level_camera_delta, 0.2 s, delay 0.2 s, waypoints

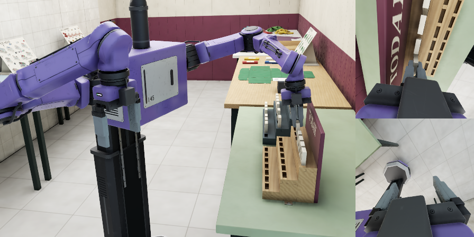R -149 318 786, 0 100 0, -58 0 -81, 94. L 403 466 1189, 11 99 -9, -97 12 21, 11. Base. Camera 648, -1 34 94, 100 4 0

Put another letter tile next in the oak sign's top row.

R501500500 L500506500500500500489
